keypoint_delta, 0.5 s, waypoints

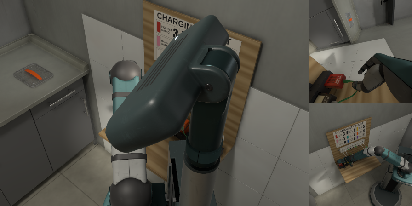R -109 965 1176, 37 82 43, -60 -14 79, 15, tips 15 26 124, 15 68 126, 6 43 74. Base. Camera 1989, 0 67 74, 100 0 0

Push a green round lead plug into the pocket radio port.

R488470476524504470484496526t500477500i500523500m500501501 B500500500
